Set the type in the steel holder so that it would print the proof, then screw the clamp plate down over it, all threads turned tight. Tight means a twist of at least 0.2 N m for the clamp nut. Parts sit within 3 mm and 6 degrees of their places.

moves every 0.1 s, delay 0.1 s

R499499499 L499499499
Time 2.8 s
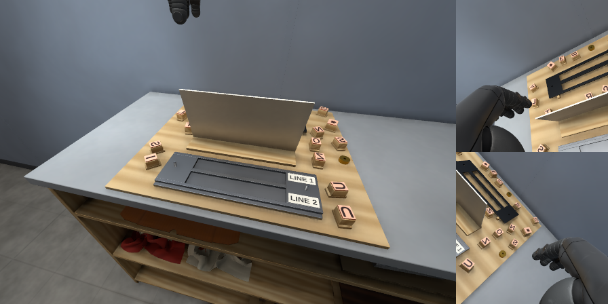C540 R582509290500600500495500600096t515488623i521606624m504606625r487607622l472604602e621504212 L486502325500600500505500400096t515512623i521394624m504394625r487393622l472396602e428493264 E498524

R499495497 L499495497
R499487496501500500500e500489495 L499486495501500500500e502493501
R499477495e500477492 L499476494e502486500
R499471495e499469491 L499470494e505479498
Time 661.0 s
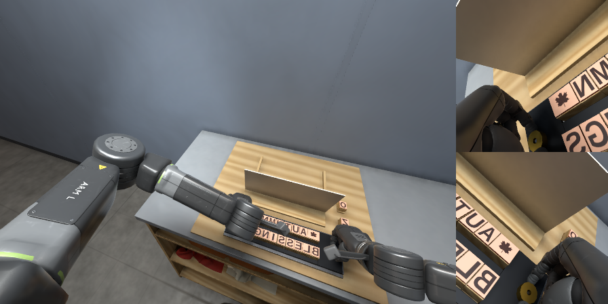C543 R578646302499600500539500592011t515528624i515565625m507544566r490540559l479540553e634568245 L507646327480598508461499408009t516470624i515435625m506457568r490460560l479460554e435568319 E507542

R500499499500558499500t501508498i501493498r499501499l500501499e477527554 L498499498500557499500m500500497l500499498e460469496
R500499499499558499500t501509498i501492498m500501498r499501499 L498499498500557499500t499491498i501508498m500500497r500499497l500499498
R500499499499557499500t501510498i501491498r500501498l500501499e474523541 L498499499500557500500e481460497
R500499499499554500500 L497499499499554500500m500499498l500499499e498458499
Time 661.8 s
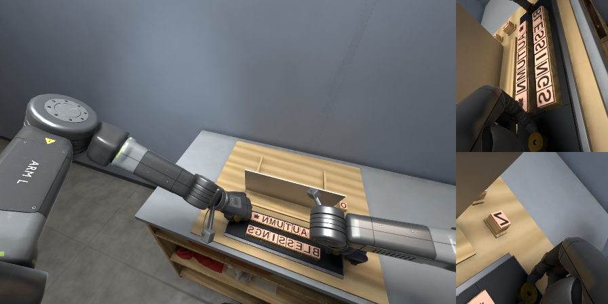C543 R579646301500600500599500513012t515528625i515565625m507545564r490542557l478541551e621580268 L507646326496598520401499488012t515472625i515435625m506456564r490459557l478458552e423549317 E507542

R500499499500444500500t500498500i500502500 L501499502501443500500t501501500i500497500e511549499
R500500499500440500500 L502499502501439500500t500503500i500498500e530540503
R500499499500440500500 L502499502501439499500t500503500i500498500
R499499499500440500500 L501499502501439500500m500500502r500501501l501500501e547530501
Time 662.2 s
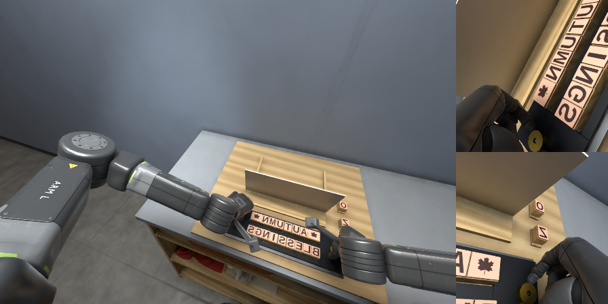C543 R579646302500600499553501585015t516526625i515567625m507545564r490542558l478541552e633568251 L507646327482598510448500415015t516474624i515432625m506456565r490459558l478459552e429572317 E507542

R498499499501440501500t499499499 L500499502500440500500m500501505r500500502l500500502e550523499
R498499499501447501500 L500499502500447501500t500501500m500500506r499499504l501502503
R499499499501457501500 L499499501500458501500m500500503r500499504l501502503
R499499500500464501500i500500499 L498499500500464501500m500500502r500500504l501502503e526511496
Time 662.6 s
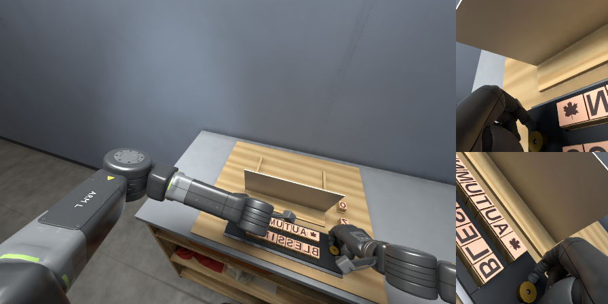C543 R578646302500600500481500598016t515525624i515567625m507545564r490542558l478541552e637560234 L507646327480598495519499402017t516475624i515431625m506457570r490459562l479461556e444581316 E507542

R499499500500469501500t500502501i500498500m499499510r500498508l501498508 L498499501501468500500t500497500i500503500m500500504r500501504l500500504e524500499
R499499501501478500500t500503501i500497501 L499499501501478500500t500495500i500505500e518494501
R499499501501489500500t500503501i500498501 L499499500t500499500i500501500e510491502
R499499499500504500500t500503499i500498499m500500502l500500501 L499499499500505500500t500495499i500505499m500499499r500500499l500499500e503487504
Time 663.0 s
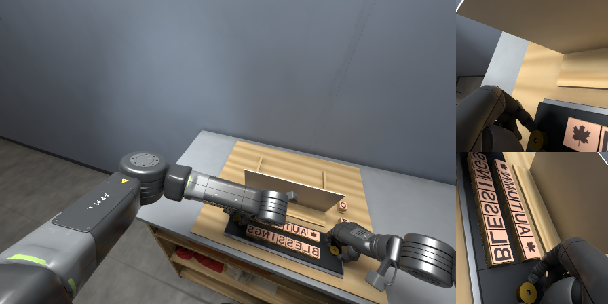C543 R578646302500600500452500588013t515527625i515566626m506543573r490540565l479539559e637559232 L507646327482598490549500413012t516472624i515433626m506457574r490460565l479461559e451581316 E507542

R499500498499516500500t501508498i501493498m500500498r500501499l500500498 L499499499500517500500t500491498i501510498m500500497r500500497l501500497e496485505
R499500499500528499500t500507498i500494498m500500497r500500497e499509502 L499499498500528500500t500489497i501512497m500500497l501500497
R499499499500536499500t501509498i501490498m500500497l501500497 L499499498500536500500m500500497r500500497l501499497
R499499499500544500500t502510497i501489497m500500497r500500497 L499499497500543500500t500490498i502511497m500500497r500500497l501499497e472486504
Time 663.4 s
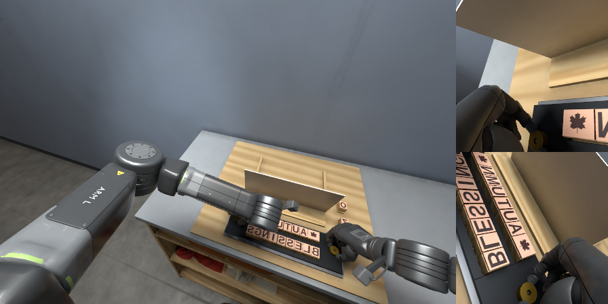C543 R578646302500600500477500597010t514529624i515564625m506544572r490540564l479539558e637560232 L507646327480598495523500403009t516470624i515435625m507457571r490460563l479461557e449575318 E507542

R500499500500550500500t503510498m500500497r500500497l501501497e493523530 L499499498500549500500m500500497
R500499500501555499500i501490497m500500497r500500497 L499499498500554500500m500500497r500500497l500500498
R499499500500558499500i501490497m500500497r500500497l500500498 L499499497500557500500t500491497i501509497m500500497l500500498e458473500
R499499499500558499500i501491498m500500497r500500497l500500498e477528554 L498499497499557500500t500492498i501507498m500500497r500499497l500500498
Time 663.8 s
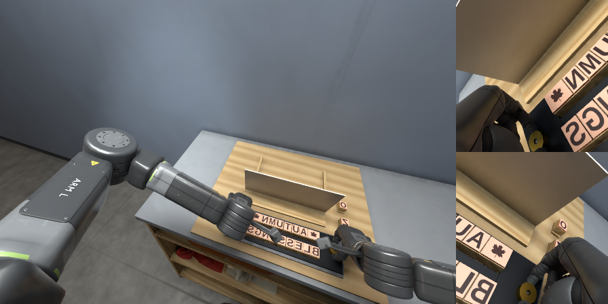C543 R578646302499600500547500588009t515530624i515564625m506544568r491540560l479540555e634569243 L507646327481598510454500411009t516470624i516436625m507456567r490460559l479460554e436568319 E507542

R499499499500557499500t501509498i501492498m500500497l500500498 L498499498499557499500t500494498i501506498m500500497l500499498
R499499499499557499500t501506498i501494498m500500497r499501498l500501498e474524541 L498499498499557499500t500492498i501508498m500499498
R500499499499554500500t501502499i500497499m500501499r499502500l500501499e476518533 L497500497499555499500t500490497i501510497m500499498r499499499l500499499e493463499
R500499499499544500500t501501500i500499500r500501500l500501500e483502529 L498499498500544499500t500493498i501507498m500499499e505468500
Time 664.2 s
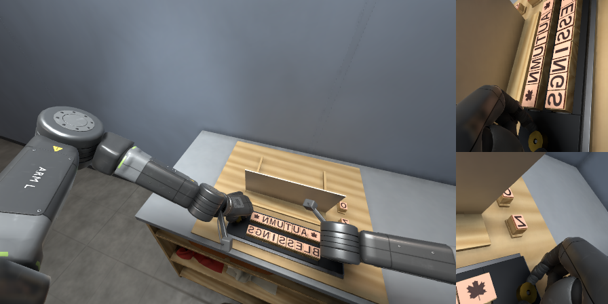C543 R579646301500600501596500528010t514530624i515565625m506544564r490541557l479540552e625580262 L507646326493598520404499472010t515470624i515435625m507456564r490459557l479459552e423555317 E507542

R500499499499509500500t500501500i500499500m500500501r500499501l500500501 L501499499500509499500t500498500i500502500m500501500r500500501
R499499499500474500500t500501500i500501500r501499500l500499501e509482496 L502499499500473499500t500501500i501500500m500501501r501501501l500501501
R499499499500452500500t500499500i500501500 L501499499500452500500t500501500i500498500
R500500499500444500500i500502500 L501499501500444500500t501501500i500497500e509551498
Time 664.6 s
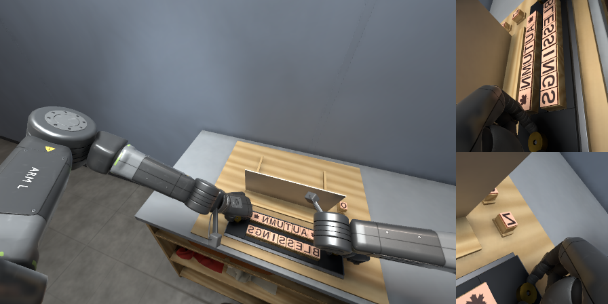C543 R579646301500600500596500527012t515528624i515566625m506544565r491540558l478540553e623578267 L507646326494598520404499473011t514472624i516435625m507456564r491459557l478459552e420555316 E507542

R500500499500441500500t499498500i500502500 L502499503500440500500t501502500i500497500e529540502
R500500500500441500500t499497500i500503500 L502499502501439500500
R499500500500440500500 L501499502501439500500e548528502
R499500499500440501500t500497500 L500499502501440500500t500502500m500500504r500501502l500500502e550523500
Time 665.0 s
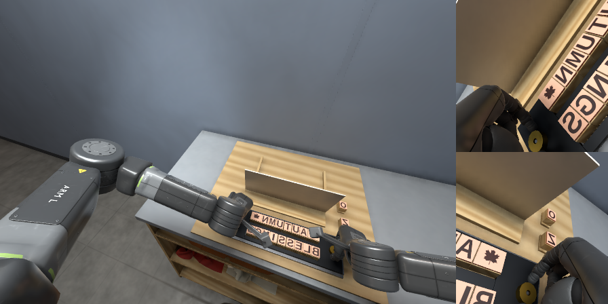C543 R579646302500600499545500589016t514526624i515568625m506544565r491540558l478540553e632568252 L507646327481598508455499410015t515474624i516432625m507456564r491459558l478460552e428573317 E507542

R499499499501446501500 L499498502501446500500m500500505
R498499499501456501500t500499500i501501500 L499499500501456501500m500500506r499499504
R498500500500463501500t500501500 L498499501500464501500m500500505r499499504l500500502e527513495
R498500500500468501500t500503500i500499500m500499509r499500508l500499507 L498500501500469500500t500498500i500501500m499500505r499500506l501501506e524501498
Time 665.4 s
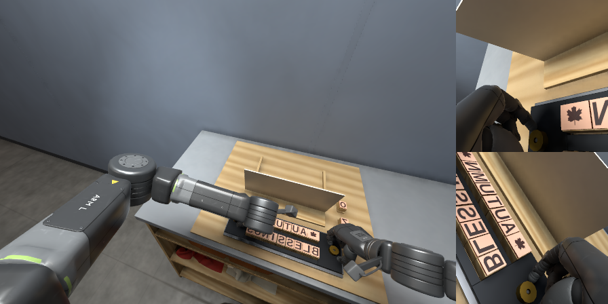C543 R578646302500600500470501595018t514524624i515570625m506544565r491540558l478540553e637560233 L507646327480598493530500405016t515475624i516431625m507457571r490459562l478460555e446583316 E507542

R499499501500477501500t501505500i500497500 L499499501500477500500t500495500i500503500l501501505e518494501
R500499501501488500500 L500499500500488500500e512492502
R500499500500503500500t500503500i500497500 L500499499500503500500i500504500e504487504
R500500499500515500500t499500500i500499501 L499499499500516500500t500498499i500503499e496485505
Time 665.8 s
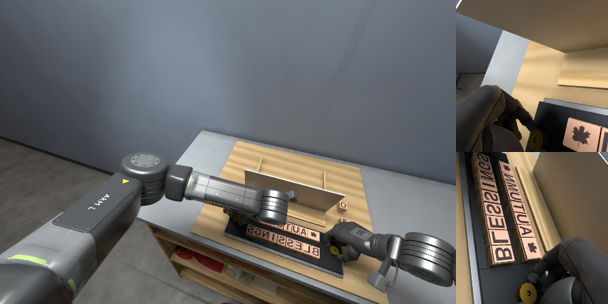C543 R578646302500600500451500587013t516527624i515567625m506543574r490540565l478539560e637558232 L507646327482598489549500413012t515471624i516432625m506457574r490460566l479461559e451581316 E507542

R498500499500527500500t500504499i500498500l501500499e499508502 L499499499500528500500t500494498i500507498m500500498r500500497l500500498
R499500499500536499500t501508498i501494498m500500497r500500497l501500497e498515506 L499499498500536500500m500500497l501500497
R500500500500543499500t502511497i501491497 L499499498500542500500t500495499m500500497r500500497e473486504
R500500500500550500500m500500497r500500497l501500497 L500499498500549500500t500498500i501503500m500500497r500500497l501499498
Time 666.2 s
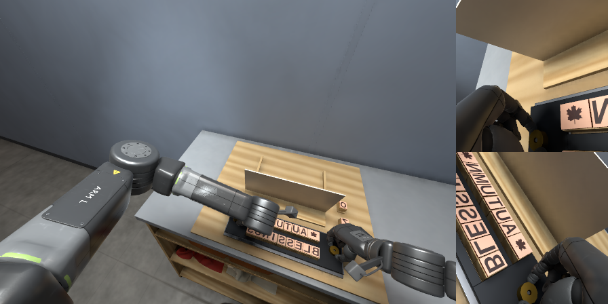C543 R578646301500600499489501599009t515530624i516566625m506543572r490540564l479539558e637561233 L507646327479598498510500400009t516470623i515434625m506457571r490460564l479461557e447575318 E507542

R500499501501555500500t502509498i501491498m500500497r500500497l501501497 L499499498500554499500t499497500i501504500m500500497l500500498e461477502
R499499500500557499500m500500497 L498499498500556499500t499495499i501505499m500500497r500500497l500500498
R499499500500558499500m500500497r500500497l500500498e478531553 L497499498500557500500t499494498i501506498m500500497r500499497l500500498e459470498
R500499500499558499500m500500497r500501497l500500498 L498499498500557500500t499493498i501507498m500500497l500499498
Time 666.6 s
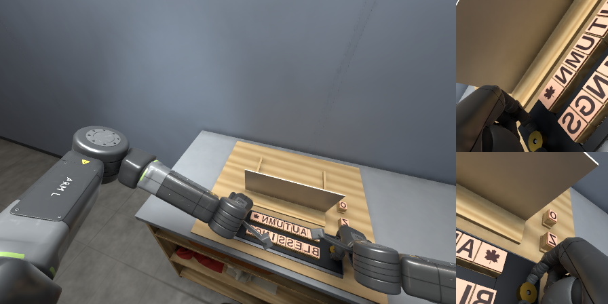C543 R578646302499600501569500572009t515530624i516565625m507543568r490540560l479540554e630575253 L507646326484598515430500428009t516470624i516435625m506457567r490460560l479460554e428563318 E507542

R500499499499557499500e473525542 L498499498499556499500t499492498i501508498m500500497r500499498l500499498e478462497
R500499499499555499500m500500497r500501498l500501498e475520534 L497499499499554499500t500491498r500499498l500499498e494458499
R499499499499550499500e479506532 L498499499499550499500m500499498r500499498e511458501
R500499499499532499500 L499498500499531499500t500490498i501510498l500499499
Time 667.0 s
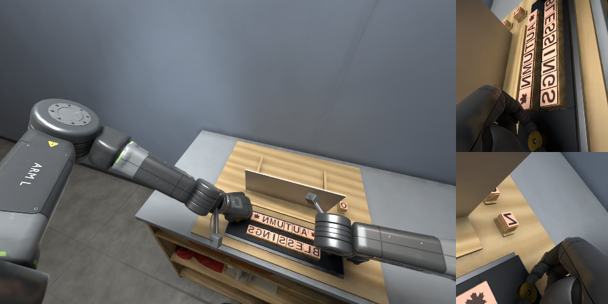C543 R579646301500600501599500511009t515530624i516564625m507543565r490541558l479540552e623582264 L507646326497598521401499489009t515469624i516435625m506457564r490459558l478459552e423551317 E507542

R500499499t503510498i500492498m500501498r499501499l500501499e495496510 L500498500500512499500m500499499r500499499l500499499
R500499498500502500500
hold
Rm500501500r500501499 Lt499496499i501504499r500499499
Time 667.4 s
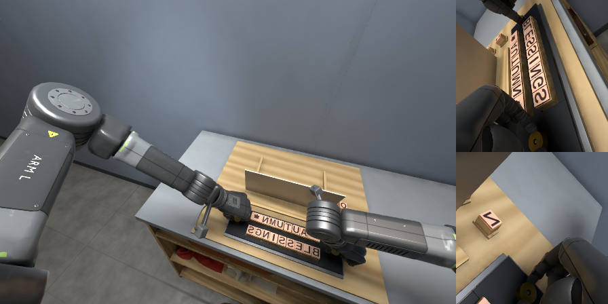C543 R579646301500600500600500492010t516530624i515565625m507544563r490542557l478541551e620581270 L507646326501598521400500507009t516470624i515435625m506455563r490458556l478458551e426544318 E507542

R500499499500489500500t501505499i501496499 L501500499500490500500t499498499i500502499
R500499499500471500500t499500500i501500500m500499500r500499500 L502500499500471500500t500499500i500501500r500501500
R500499499500456500500t499499500i500501500m500499500r500499501e516483484 L502499500500455500500t500499500i499499500r500501501e479555495
R500500499500447500500t499499500i500501500 L501499501500446500500t502500500i500497500
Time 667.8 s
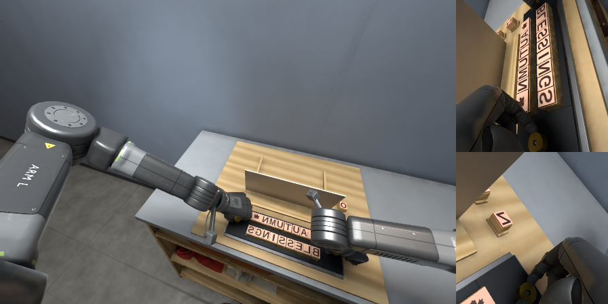C543 R579646301500600500598500518011t517529625i516566625m507544563r490542556l478541551e622580268 L507646326496598520402499482012t514472624i515435625m506455563r490458556l478458551e421552317 E507542

R500500499500442500500t499498500i500502500 L502499501501442500500t501501500i500497500e521543501
R500500499500440500500t498497500i500502500 L502499501501439500500t501502500i500498500
R500500499501440500500 L502499501501439500500t500503500i500497500e545533502
R499500499501439500500i500502500 L501500501500439500500i500498500m500501505r500501502l501502504e550526501
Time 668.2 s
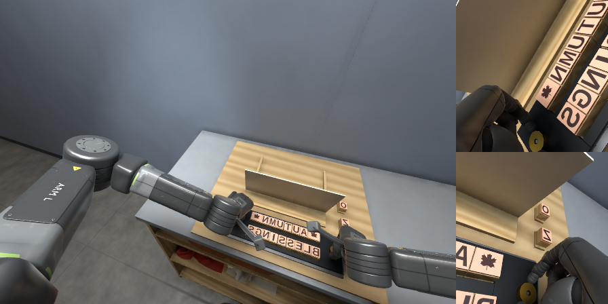C543 R579646302500600499555500584014t517527624i515568625m507544563r490542557l478541551e631570254 L507646327483598510446499416015t516473625i515432625m506455563r490458557l478458551e426571317 E507542

R499500499500442500500t498498500 L500499501501442501500m500502507r500501506l500501503e548521499
R499499499500451501500 L499499501501451501500m500501507l501502505
R499500499500461501500 L498499501500461501500t500501500m500500506l500500503
R499500500500465501500 L498499501500465500500m500499504r500500502l500500503e525508496
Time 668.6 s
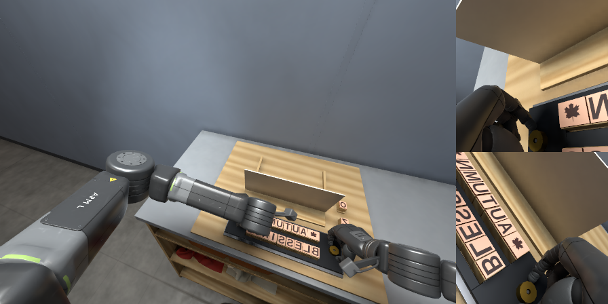C543 R578646301500600499476501597017t515525624i515569625m507544563r490542557l478541551e637560233 L507646327480598495524500403017t515475624i515430625m506457571r490459562l478460556e445582316 E507542

R499499501501472501500t500504500i500497501m500500512r500499509l501498509 L498500500500472500500t500495500i500504500m500499503r500501504l500501504e522496500
R500499501501482501500 L499499500500482501500l501501503
R499499500500496500500i500496500 L500499500500496501500i500505500r500500502e508489503
R499500499500509500500t500504499i500496499m499500502l500500501 L500499499500509500500t500498499i500503499e501485505
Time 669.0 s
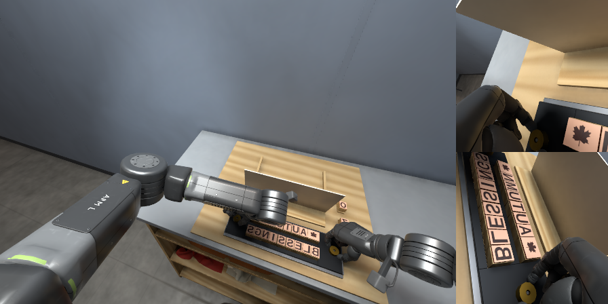C543 R578646302500600500452500588013t515528625i515567626m507544574r490540565l479539560e637559231 L507646327482598489549500413012t515471625i515432626m506456574r490460566l479461560e451581316 E507542

R499500499500522500500t501508498i501493498m500500498r500500498l500500498 L499499499500522499500t500494498i501507498m500500498r500499498l500500498
R499500499499533500500t501512497i501489497m500500497r500500497 L499499498500533500500t501490497i502511497m500500497r500500497
R499500500500541500500m500500497r500500497l501500497 L499499498500541500500t500490497m500500497r500500497l501500497
R499500500500548499500t502511497m500500497r500500497e495521526 L499499498500547500500m500500497r500500497
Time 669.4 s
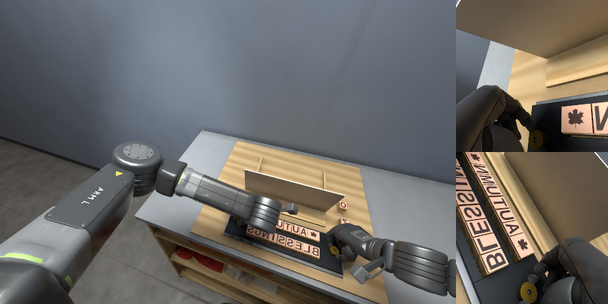C543 R578646301499600499483501599010t514530624i515566625m507544572r490540563l479539558e637560233 L507646327479598496517500401009t516470624i516434625m506456572r490460564l479461558e448576318 E507542

R500500500500554499500t503510497m500500497r500500497l501501497 L499499498500553499500t499494499i500506499m500500497r500500497l501499497
R500499500500557500500t504511497m500500497r500500497e485528548 L499499498500556499500t499496499i500504499m500500497r500500497
R500500500500558499500m500500497r500500497l500500498 L499499498500557499500t499496499i500503499m500500497r500500497l500500498
R500500500500558499500m500500497r500501497l500500498e475526554 L498499498500557500500t499495499i501504499m500500497r500499498l500499498e463469497
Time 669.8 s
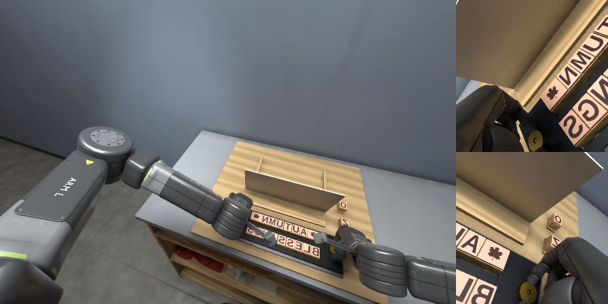C543 R578646302499600500555500584010t514530624i515565625m507544568r490540560l479540554e634569246 L507646327482598511445500417010t516470624i515435625m506456568r490460560l479460555e434567319 E507542

R499499499499558499500 L498499498500557500500t499493499i501505499m500500497
R500499499499557499500m500500497r500501498l500501498 L497499499499556500500t499492498i501506498r499499498
R500499499499554499500i501491498e477516530 L497499499499554499500i501507498m500500498l500500499e501460499
R500499499499528499500t501505499i500496499m500500499e488499520 L499499500499527499500t500496499i500503499m500499500r500500499e499485499
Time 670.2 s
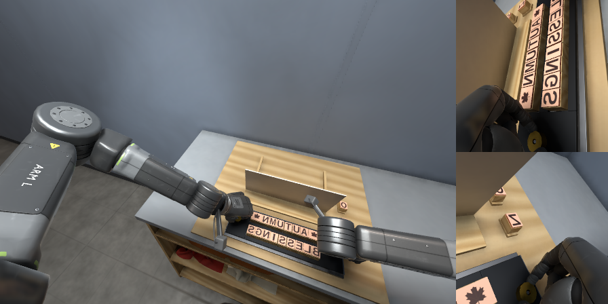C543 R579646301500600501600500510010t515529624i515565625m507544564r490541557l479541552e622581266 L507646326497598521400499491009t516469624i515435625m506456564r490459558l479459553e424549317 E507542

R500499500499490500500t499500500i500501500m500500502r500500501l500499501 L502499500500489499500t500501500i500500501m500500501r501500501l500500501
R500500499500461500500t500499500 L502499500500461500500t500501500i500499500e484550495
R500500499500448500500t500499500i500501500e521478475 L502499501500447500500t500501500i500497500r500500501
R500500499500443500500t499498500i500502500 L502499502500441499500t501501500i500497500
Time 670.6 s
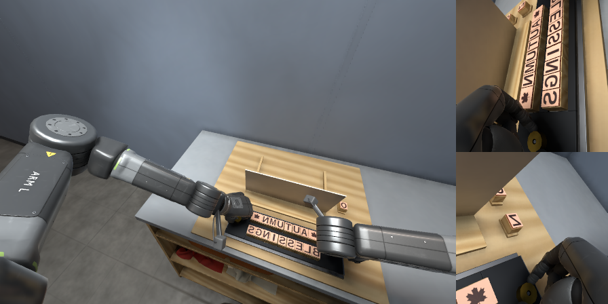C543 R579646302500600500590500545012t515528624i515567625m507544566r490541558l478540553e626575264 L508646326490598518410499456012t516472624i516433625m506456565r491459559l479459553e420563316 E507542

R500500500500439500500 L502499503501438499500e535539502
R499500499500438500500i500502500 L501499502501438500500t500503500m500500502r500500501
R499500498500438500500t499498500 L501499502501439501500m500500504r500500502l500501502e552527501
R499500498500442500500 L500499501500442501500t500502500m500500504r500501503e548522498
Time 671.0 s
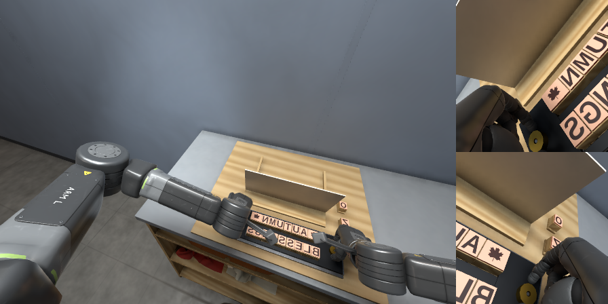C543 R579646302500600499535501594015t515526624i515568625m507544566r490541558l478540553e633567249 L507646327481598506465499406015t516474624i515431625m506456566r491459559l479459554e430575317 E507542

R499500499501451501500i501501500 L499499501501451501500m500500505r500502503l500501504
R498500499500459501500 L498499501501460501500t500501500m500501503r500501503
R498500499500464501500 L498500501500465500500m500501503l501501503e525507497
R498500500501472501500t501504500i500498501m500500508r500499508l501499507 L499500501500472500500t499496500i499504500m500500503r499499503e522497500
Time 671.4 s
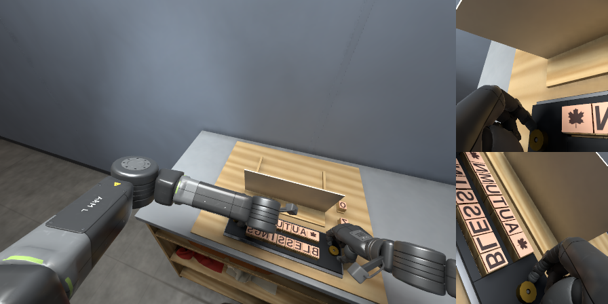C543 R578646302501600499470501595016t514525624i515569625m507544566r490541558l478540553e637560234 L507646327480598494530500405016t516475624i516431625m507457572r491460563l478461558e445584315 E507542

R499499501501483501500 L499499501500483500500e515494501
R500499500500496500500t500504500i499497500 L500499500500496500500i500504500l500500501e507489503
R499500500500508500500i500497500 L499499499500509500500e500486505
R499500499500521500500t500506498i501493498m500500499r500500499l500501499 L499499498500522500500t501495498i501506498m500500497r500500498l500499498
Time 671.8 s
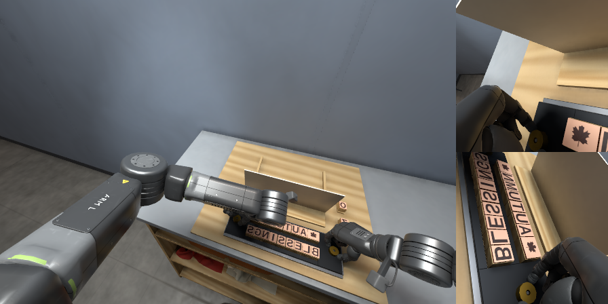C543 R578646302500600500456500590012t515528624i515566625m507544574r490540566l479539560e637559232 L507646327482598491545500411012t515472624i515433626m507457574r490460566l479461560e451580316 E507542

R499500499500532500500t501510497i502490497m500500497r500500497l500500497e498512503 L499499498500533500500i501507498r500500497l501500497
R499500500500540500500t502510497i501490497l501500497 L500499498500539500500t500493498i501509498m500500497r500500497l501500497
R499500500500546500500m500500497r500500497l501500497 L500499498500545500500t499494499i501508498m500500497r500500497l501500497
R499499500500552499500m500500497r500500497 L500499498500552500500t499496500i501505499m500500497r500500497
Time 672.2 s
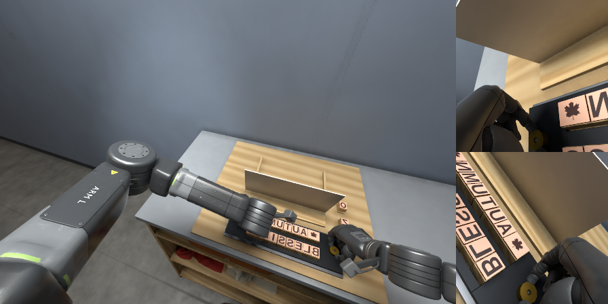C543 R578646302499600500507500600010t514530624i516565625m507544571r490540562l479539556e636564236 L507646327479598501493500400010t516470623i515435625m507457570r490460562l479461556e442573318 E507542

R499499500500556499500m500500497l500500498 L498499498500555500500t499495500i501506499m500500497r500500497l500500498
R499499500500558499500m500500497r500500497l500500498 L497499498500556499500t499494499i501507499m500500497l500499498e456471499
R499499499499558499500e476528552 L497499498499557499500t499492498i501507498m500500497r500499498
R500499499499558499500t502510498m500500497r500501497l500501498 L497499498499558500500i501508498m500500497r500499498l500499498
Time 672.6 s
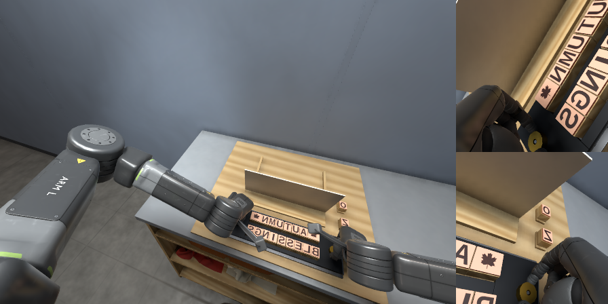C543 R578646302499600501576500564010t515530624i515565625m507544567r491540559l479539554e629576255 L507646326486598516424499435009t515470624i515435625m507457566r490460559l479460553e426562318 E507542

R500499499499556499500e474524537 L497499499500556500500r500499498
R499499499499554499500m500500497r499501498l500501498e478513533 L497500498499553499500t500491498i502509498m500499498r500499498l500499498e502459499
Rt501505499i501496499m500500499r499500500l501500500e487496526 L499499499t500495499i501505499m500499500r500500499l500499500e503479500
R500499499499493499500t500499500i500499500m500500502r500499501l500499501 L501499500499493499500t501500500i500501500m500500501r500501501l500500501
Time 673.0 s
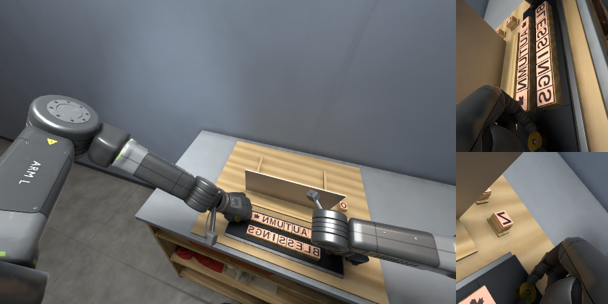C543 R579646301500600501600500504010t515530624i515565625m507544564r490541557l479540552e622582266 L507646326498598521400499496009t515470624i515435625m507456564r490459557l478459552e423550317 E507542

R500500499500463500500i500501500m500500502 L502499500500463500500t500501500i500499500e483549495
R500500499500449500500t500498500i500502500 L501499501501448500500t500500499i499497500r500500501e499551497
R500500499500443500500t499498500i500502500 L502499502501442500500t501501500i500497500
R500500499500440500500e526472454 L502499503501439500500t500503500i500498500e533540502
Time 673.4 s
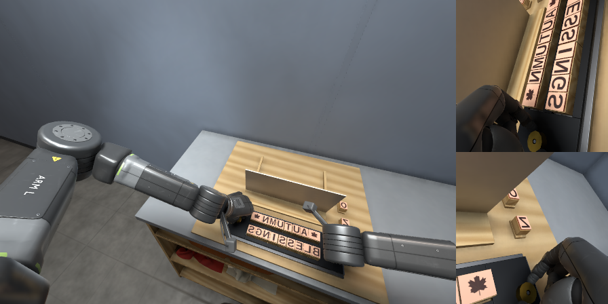C543 R579646302500600500585500552013t516528624i515567625m507544566r490540558l478539553e626576264 L508646326488598517415499448012t515472624i515433625m507456565r490460558l478459553e420562316 E507542

R500500499500439500500 L501499503501439500500
R499500499500439500500t498499500i500501500 L500499502501439500500t500502500i500499500m500500502r500500501l500501501e550526501
R499500499500441500500 L500500501501441500500m500501505r500501503l501501504e549521499
R499500499501450501500 L499499501501450501500t500501500i500499500m500500506r500502503
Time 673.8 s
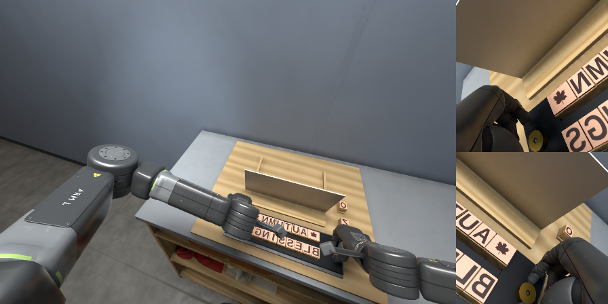C543 R579646302501600499517501598014t515527624i515567625m507544566r490540558l478539553e635565244 L507646327480598503483500401016t515475624i515432625m507456566r490459559l478460553e435577317 E507542

R497500499500459501500 L499499501500460501500m499500505r500500502l501501504
R498500499500464500500 L498500502500465500500r500500502e524510496
R498500500500471501500t500503501i500498501m499500508r500500508l501500507 L498500501500471500500t500496500i500504500m500500503r500499504l500500503e522499499
R499500501501481501500 L499499501500481500500l500500502e516493501
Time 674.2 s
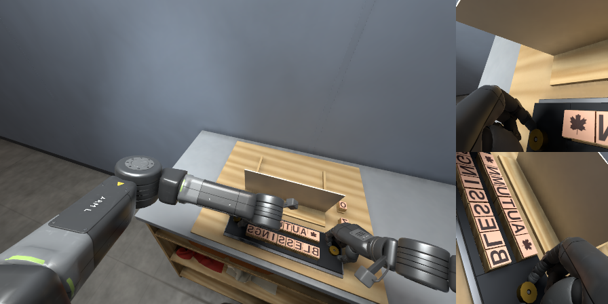C543 R578646301500600499457501590014t514527624i515567625m507543568r491540560l479539555e637559232 L507646327482598491544500410015t515475624i515431625m506457573r491460563l479461558e450583315 E507542

R499500500501494500500t501503500i500497500l500500505 L500499500500495500500t500496500i500504500e508489503
R499500500500507500500t500504499l500500501 L499499499500508500500t500498499i500503499e501486505
R499501499500520500500t500508497i501494498m500500498r500501498l500500498 L499499499500521500500t500494498i501507498m500500498r499500498l500500498
R499501499500531500500t501510497i501491497m500500497r500500497e499511502 L499499498500532500500t501491497i502510497m500500497r500500497
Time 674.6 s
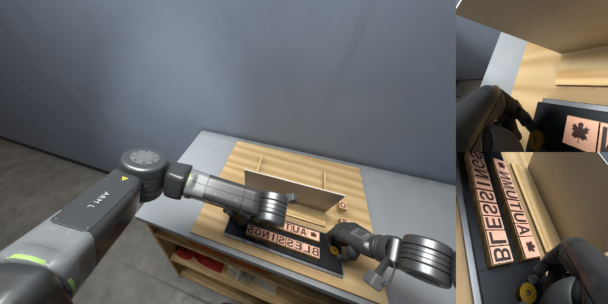C543 R578646301500600500463500593011t514529624i515566625m506544573r490540565l479539559e637559232 L507646327481598492537500407011t516471624i515433625m507457574r490460565l479461559e450578317 E507542

R500500500500538500500m500500497l501500497 L500499498500538500500t500493498i501508498m500500497r500500497l501500497
R500500500500545500500t503510498i501491498m500500497r500500497l501501497 L500499498500544500500t500497500i501505499m500500497r500500497
R500500500501552500500m500500497 L500499498500551500500t499498500i500504499m500500497r500500497l501500498
R500500500500557499500m500500497r500500497l500500498 L499499497500555500500m500500497r500499498l500500498
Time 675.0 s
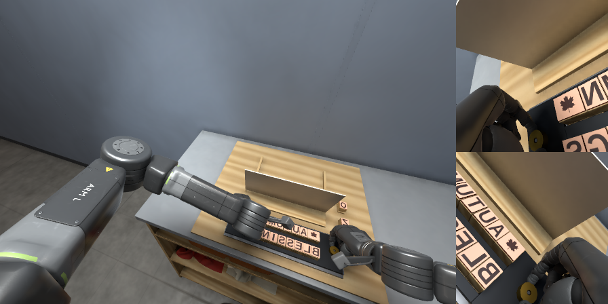C543 R578646302499600500514500599009t514530624i516565625m506544569r491540562l479540556e636564236 L507646327479598503486500401011t516471624i515434625m507457570r490460561l479461556e443573319 E507542

R500500500500558499500m500500497r499500497l500500498 L498499497500557499500t500495499m500500497r500499498e456472499
R500500500499558499500e476529552 L497499498499557499500t500494499i501505499l500499498
R500500499499558499500t504510498m500500497r500501497l500501498 L497499498499557500500t500494499i501506499m500499497r499499498
R500500499499557499500 L498499499500556500500t500493498i501508498r499499498l500499498
